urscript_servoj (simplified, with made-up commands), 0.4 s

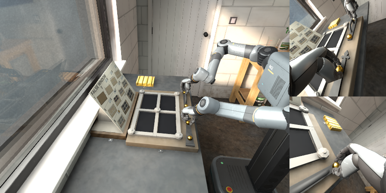R joints 68 66 -85 120 47 -94 130, 552 -227 28, 0 -1 -100, 56 -83 1, 18, tips 18 29 124, 25 64 125, 6 64 125, -14 42 56. L joints 85 71 -104 120 57 -27 41, 550 101 28, 0 0 -100, -70 71 0, 19, tips 16 -29 124, 25 -65 125, 6 -63 125, -14 -43 56. Torso joints 667. Base. Camera 704 862 718, 12 -81 -57, -99 -13 -1
right: servoj([1.1805, 1.1480, -1.4824, 2.0933, 0.8283, -1.6493, 2.2668])
right: rq_move(206)
right: set_thumb([0.018, 0.029, 0.124])
right: set_index([0.025, 0.064, 0.125])
right: set_middle([0.006, 0.064, 0.125])
right: set_ring([-0.014, 0.042, 0.056])
left: servoj([1.4750, 1.2371, -1.8199, 2.0973, 0.9959, -0.4763, 0.7173])
left: rq_move(205)
left: set_thumb([0.016, -0.029, 0.124])
left: set_index([0.025, -0.065, 0.125])
left: set_middle([0.006, -0.063, 0.125])
left: set_ring([-0.014, -0.043, 0.056])
set_torso([0.667])
set_base([0.000, 0.000, 0.0000])

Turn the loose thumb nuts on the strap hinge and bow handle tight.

right: servoj([1.1413, 1.3886, -1.5491, 2.2132, 0.6044, -1.1278, 1.7258])
right: rq_move(185)
right: set_thumb([0.017, 0.025, 0.123])
right: set_index([0.025, 0.069, 0.125])
right: set_middle([0.006, 0.068, 0.125])
right: set_ring([-0.013, 0.042, 0.056])
left: servoj([1.3090, 1.1566, -1.6662, 2.1677, 0.6060, -1.0009, 1.5551])
left: rq_move(186)
left: set_thumb([0.017, -0.025, 0.123])
left: set_index([0.025, -0.070, 0.125])
left: set_middle([0.006, -0.067, 0.124])
left: set_ring([-0.013, -0.042, 0.057])
set_base([0.000, 0.000, -0.0007])
